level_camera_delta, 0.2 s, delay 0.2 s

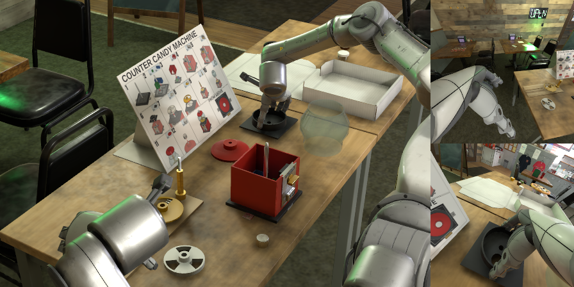R 155 1057 1813, -22 97 14, 53 0 85, 101, tips 9 -7 134, 25 111 135, 7 111 135, -11 108 131. L -154 699 798, 22 84 50, 91 0 -40, 104, tips 9 10 133, 25 -112 135, 6 -113 135, -11 -113 131. Base. Camera 1092, 0 54 84, 100 0 0

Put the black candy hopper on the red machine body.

R500489500500500500484t500535502i498480504m500489501r500497500 L500500501t500500500m500500500 B500500500
